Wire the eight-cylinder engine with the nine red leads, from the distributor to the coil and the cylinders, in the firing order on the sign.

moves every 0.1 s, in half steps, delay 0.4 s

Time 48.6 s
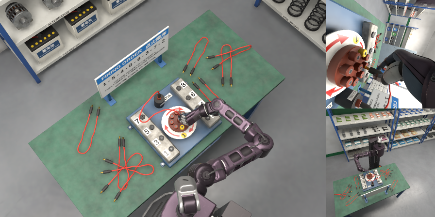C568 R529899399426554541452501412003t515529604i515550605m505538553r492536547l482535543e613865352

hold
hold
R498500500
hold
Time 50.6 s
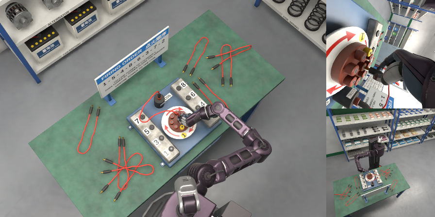C568 R529902400423546544452504412003t514529604i515550605m505538553r492536547l482535543e612871350

hold
R496502500497500494500t505520491
R496502501494500487500t505521491i503477489
R496500501489502478500t505522491
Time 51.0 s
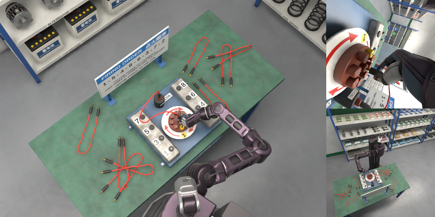C568 R529903399423546544452504412003t513529604i514551605m505538553r492536547l482535543e612871350

R496502501485502472500
R496502501484502470500
R496504503485502472500
R498510504489502478500
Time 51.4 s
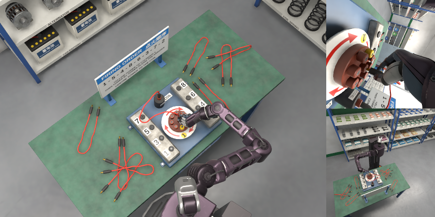C568 R529903400426551543452504412003t513529604i514550605m505538553r492536547l482535543e612868352

R500514504494500487500
R503522504497500494500
R503526506
R501524506
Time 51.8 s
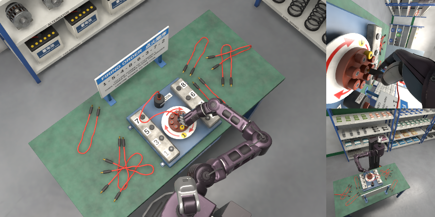C568 R529904400437567538452504413003t513529604i513550605m505538553r492536547l482535543e610861358

hold
Rt503522491
hold
hold
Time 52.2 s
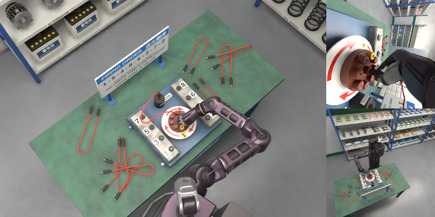C568 R530906400439570537452504412003t512529604i513551605m505538553r492536547l482535543e610860359

R496502501
R492492497
R492492497
R495494495
hold
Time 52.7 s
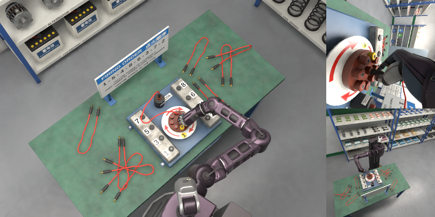C568 R530906400439570537452504412003t511529604i513551605m505538553r492536547l482535543e610860359

R496496498
hold
Rt500518493i502483493
Rt500506498i501494498
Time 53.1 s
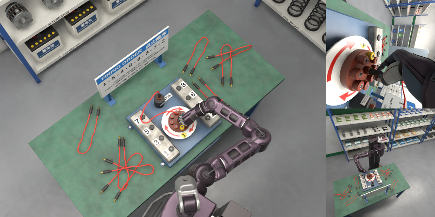C568 R529905400439570537452504413003t513528604i514550605m505538553r492536547l482535543e610860358

Rt500499500i500501500
Rt500497500i500503500
Rt500497500i500503500
hold
hold
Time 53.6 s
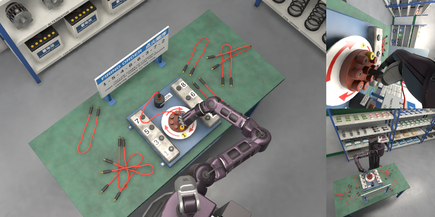C568 R529905400439570537452504412005t514527605i513551605m505538553r492536547l482535543e610860359

Rt500499500m500499503r500500501l500499502
R500498498t499499500r500498505
R513484490i499501500m500499506r500499504l501498505
R527464481m500500504l500499502
R539442475m500500504r500498503
R541426477t500497500i500504500m500501503r500498503l500500501
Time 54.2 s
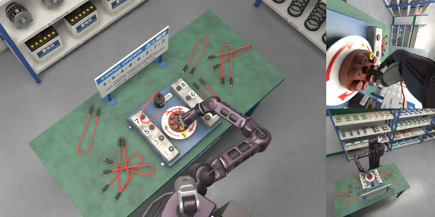C568 R529905400439570537452504412009t513524604i513554605m505537554r492536548l482535544e610860359

R521408495498502500500m500500502
R492396517498504502500t500497500m500500502
R459392539r500501501l500500501
R439396553500504504500l500500501
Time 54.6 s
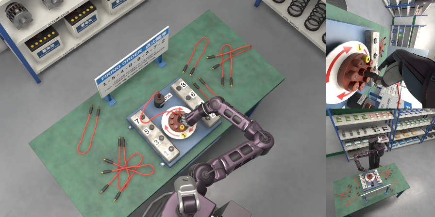C568 R535897397439570537452504413010t513523604i512555605m505537559r492534553l481533547e614858351

R428398560500506504500r500501501l500500501
R428398560500506504500l501500501
R428398558500506502500
R433404554500506502500
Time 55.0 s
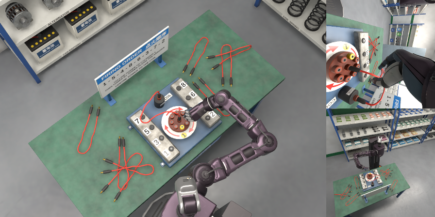C568 R533878400440570538450503413015t513520604i513559605m506537562r492533555l482533548e611854359

R442418545l500500501
R455438535501504504500
R475464519
R489484507
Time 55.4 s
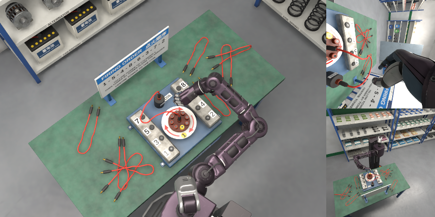C568 R520859412440570539447502415015t513520604i513559605m506537562r492534555l482533549e598848374

hold
hold
hold
B500496496
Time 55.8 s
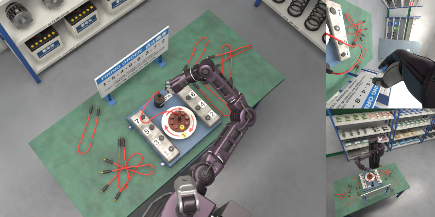C568 R513848418440569541445501416015t513520604i513559605m506537562r492534555l482533550e591846380

B499487483
B497474465
B496462449
B495454440
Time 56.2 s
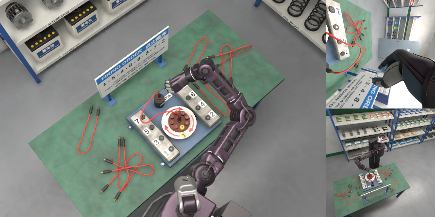C568 R513848418440568541445501417015t513520604i513559605m506537562r492534555l482533550e592846380

B495453438
B495459446
B496469459
B498483477
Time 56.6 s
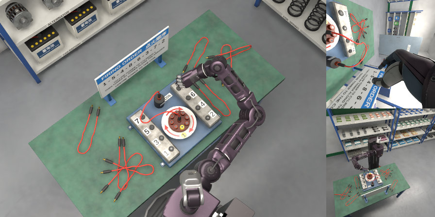C568 R536848429444568547436501423015t513520604i513559605m506537562r492534555l482533550e614846383

hold
hold
hold
hold
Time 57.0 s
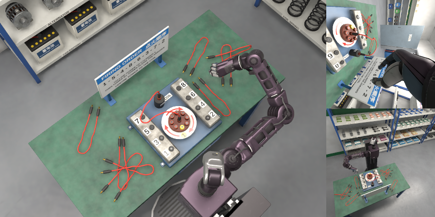C568 R569848439451568554426501433015t513520604i513559605m506537562r492534555l482533550e636846383

hold
hold
hold
hold
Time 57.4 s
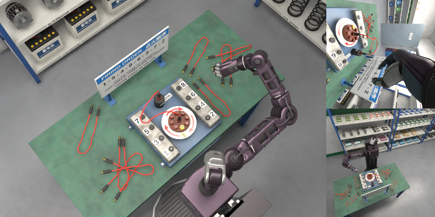C568 R568848439452568555426502433015t513520604i513559605m506537562r492534555l482533550e635846382

hold
hold
hold
hold
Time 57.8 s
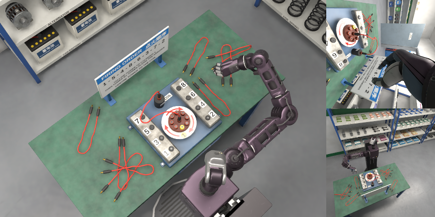C568 R569848439452568555426501433015t513520604i513559605m506537562r492534555l482533550e636846382

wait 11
R497526504
R491556509
R486596516
R483618520500502500500
R481636525
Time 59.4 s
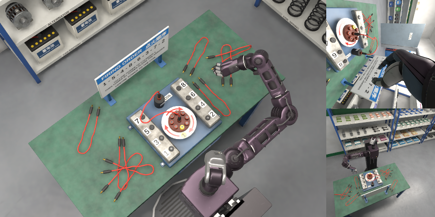C568 R569849439452568555426501433015t513520604i513559605m506537562r492534555l482533550e636846382

R481640525
R481642523500502502500
R481640523
R481640523
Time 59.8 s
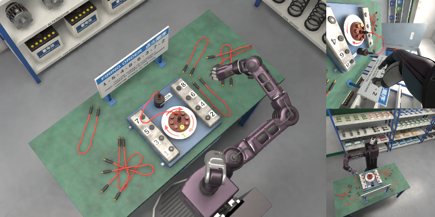C568 R566870443452568555425501434015t513520604i513559605m506537562r492534555l482533550e637847381

R481632523500502500500
R486600518
R491558511502502498500
R495532505
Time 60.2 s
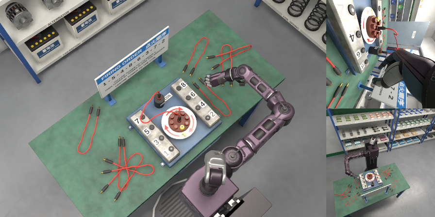C568 R563897448452568555425500434015t513520604i513559605m506537562r492534555l482533550e632849386

R494524501
R492524503
R493526505
R495528505
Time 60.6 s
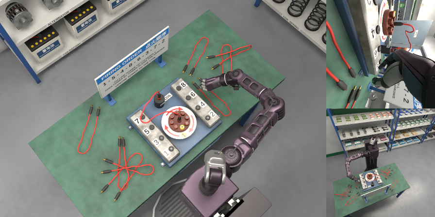C568 R561912451453568556424500435015t513520604i513559605m506537562r492534555l482533550e627851391

R494528503
R496526503
R493532505
R491544509500502500500
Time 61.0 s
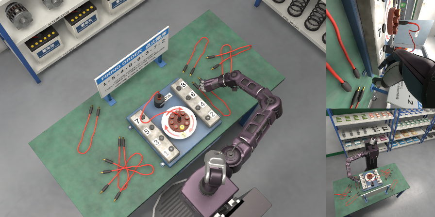C568 R560917452453568556424501435015t513520604i513559605m506537562r492534555l482533550e624853393

R489546509
R493528505
R496508501
hold
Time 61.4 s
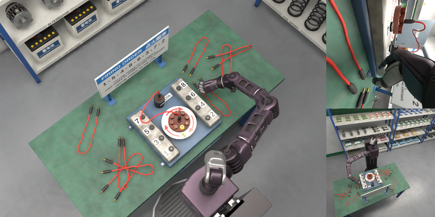C568 R559923453453568556424500435015t513520604i513559605m506537562r492534555l482533550e622858395

R500498498
R498498500
R491506509e488518504
R484514516498498498500e477534507
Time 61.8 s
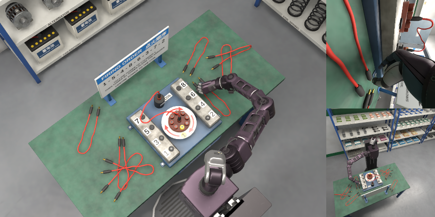C568 R558927454453568556423500436015t513520604i513559605m506537562r492534555l482533550e620861395

R482524518e469542510
R482528518498500498500t500502500i500497500e467540510
R487528512t500505499i500495499e473534508
R495524505t500502500i500498500e482528502
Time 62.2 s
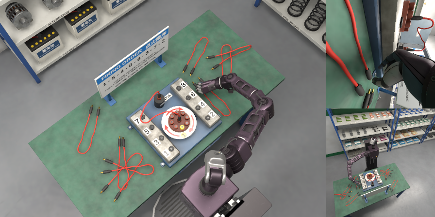C568 R557928456453568556424500435015t513520604i513559605m506537562r492534555l482533550e618864396

R500514500t500505499i500495499
R500506498t500499500i500501500
hold
Rt500502501i500498501
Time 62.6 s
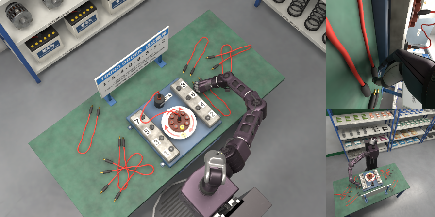C568 R555934459453569555424500435010t513523604i513555605m506537562r492534555l482533550e613870397

hold
Rt500504500i500496500
Rt500505500i501494500
Rt500505500i501494500
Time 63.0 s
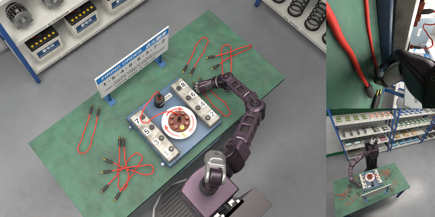C568 R555935459453569555424500435010t513523604i513555605m506537562r492534555l482533550e613871397

Rt500503499i500496499
Rt501508497i501491496m500500499r500500499l500500499
Rt501514495i502486494m500500497r500500497l500500498
Rt502516494l501500498
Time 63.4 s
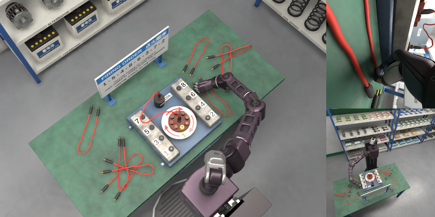C568 R555935458453569555424500435005t513527605i513552606m506537562r492534555l482533550e613871397

Ri502486495m500500497l501500498
Rm500500497r500500498l501500498
Rt501515495r500500498
Rm500500497r500500498l500500498
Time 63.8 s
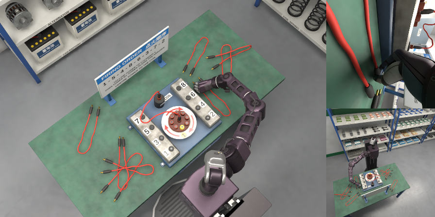C568 R555935459453569555424500435003t513527604i513550605m506537560r492534553l482533548e613871397

hold
Rm500500498r500500498l500500498
Rm500500498r500500498
R499498496
